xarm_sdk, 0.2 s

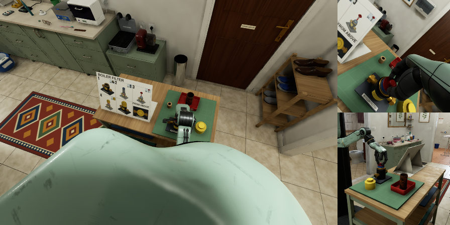R 424 250 1023, 0 0 -100, 81 58 0, 27, tips 19 33 149, 31 79 150, 8 79 150, -13 50 71. Camera 80 43 1800, 37 32 -87, 65 -76 0
arm.set_servo_cartesian([423.9, 250.1, 1023.2, -179.9, 0.0, 125.6])
arm.set_gripper_position(196)
arm.move_thumb(18.8, 33.1, 149.0)
arm.move_index(31.0, 78.8, 150.1)
arm.move_middle(7.6, 78.7, 149.6)
arm.move_ring(-13.3, 50.3, 70.7)

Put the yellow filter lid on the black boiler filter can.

arm.set_servo_cartesian([423.9, 250.1, 1031.1, -179.9, 0.0, 125.1])
arm.set_gripper_position(202)
arm.move_thumb(19.8, 33.1, 149.0)
arm.move_middle(8.6, 79.7, 149.6)
arm.move_ring(-13.3, 49.3, 77.7)
